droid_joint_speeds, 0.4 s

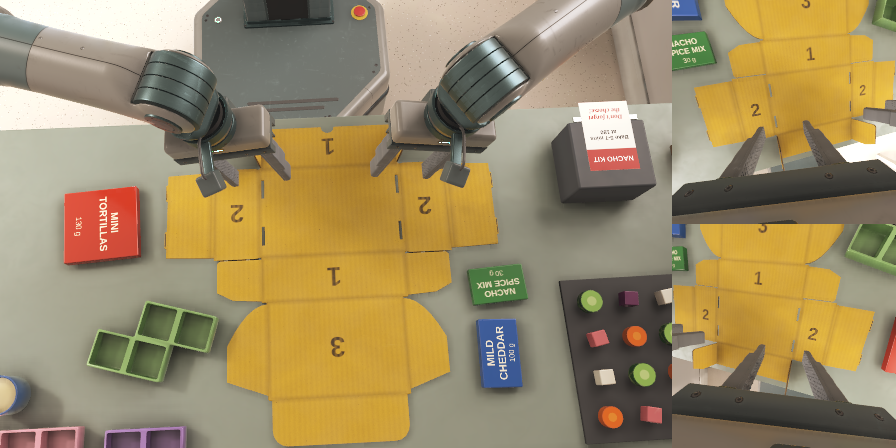R joints 97 24 -85 91 -79 86 -111, 630 -29 93, 0 22 -98, -2 -98 -22, 69. L joints 102 41 -92 95 107 -85 53, 633 184 93, -1 -22 -98, -2 -98 22, 70. Torso joints 530. Base. Camera 938 61 899, -27 2 -96, 6 100 1

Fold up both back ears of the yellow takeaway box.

[-0.05, -0.28, -0.16, -0.91, -0.15, 0.14, -0.66, 0.37, -0.10, -0.37, -0.15, -0.91, -0.19, -0.10, -0.57, 0.38, -0.003, 0.000, 0.000, 0.000]
